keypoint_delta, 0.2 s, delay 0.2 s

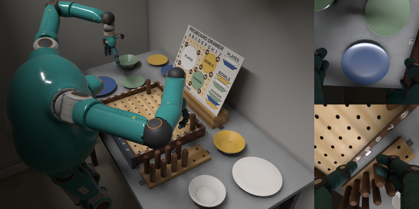R 61 824 907, 0 100 -1, 98 0 -21, 31, tips 0 -25 145, 12 24 146, -12 24 146. L -262 808 1436, 0 100 0, 50 0 -87, 126, tips 0 75 145, 12 -74 147, -12 -74 147. Base. Camera 974, -1 62 78, 100 2 0

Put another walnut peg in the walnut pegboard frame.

R513512432501500491494501509t500500500m500500500 L500500500500500500500500500
